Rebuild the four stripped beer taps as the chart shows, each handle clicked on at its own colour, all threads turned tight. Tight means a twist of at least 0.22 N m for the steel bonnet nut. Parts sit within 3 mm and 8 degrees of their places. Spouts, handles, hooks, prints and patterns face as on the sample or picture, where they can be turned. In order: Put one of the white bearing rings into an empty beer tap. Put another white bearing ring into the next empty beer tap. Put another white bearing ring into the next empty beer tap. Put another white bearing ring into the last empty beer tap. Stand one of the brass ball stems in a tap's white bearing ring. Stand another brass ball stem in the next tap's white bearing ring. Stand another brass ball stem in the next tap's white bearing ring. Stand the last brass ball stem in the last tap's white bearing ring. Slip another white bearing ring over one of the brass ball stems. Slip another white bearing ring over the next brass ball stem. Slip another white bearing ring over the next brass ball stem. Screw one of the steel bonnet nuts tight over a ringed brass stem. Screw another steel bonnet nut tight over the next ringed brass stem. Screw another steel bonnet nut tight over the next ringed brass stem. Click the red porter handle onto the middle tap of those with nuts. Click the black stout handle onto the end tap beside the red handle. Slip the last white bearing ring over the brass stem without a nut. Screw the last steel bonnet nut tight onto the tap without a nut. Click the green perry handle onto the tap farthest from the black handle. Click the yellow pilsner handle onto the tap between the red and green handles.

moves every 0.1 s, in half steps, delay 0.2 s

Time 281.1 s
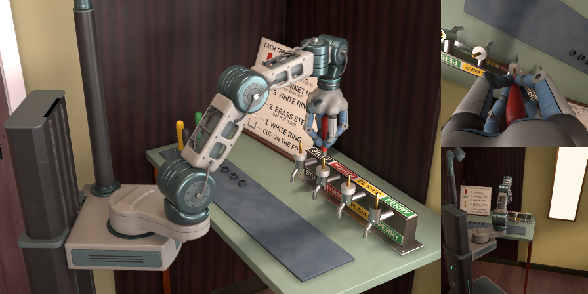C527 R567691634500600500482500598011t500487657i515500657m500517656r485500657e510635592

R497510500i473502482r527502483
R500510500i473502482r527502482
R500512500i473502482r527502482
R500512500i473502482r527502483
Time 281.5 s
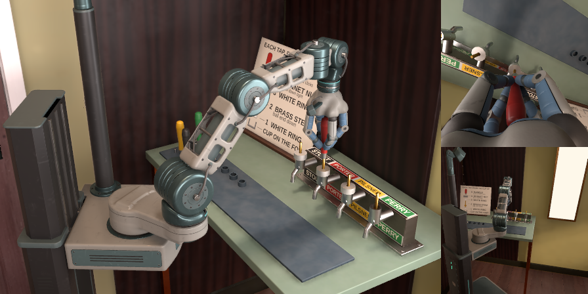C527 R567693634500600500482500598011t500487657i515500657m500517656r485500657e510638591

R500510500i473502482r527502483
R500510500i473502482r527502483
R500512500i473502482r527502483
R499510498i473502482r527502483
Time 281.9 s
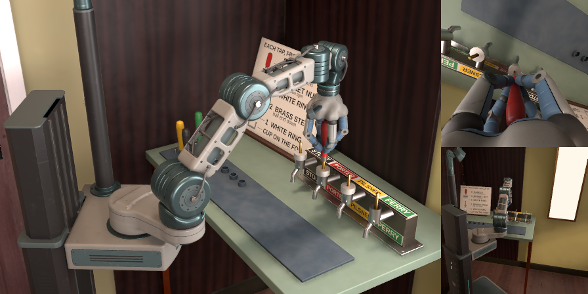C527 R567696634500600500482500598011t500487657i515500657m500517656r485500657e511640591

R500508500i473502482r527502483
R502500499i473502482r527502482
Rt500516491i473502482r527502483
R500500500i473502482r527502483
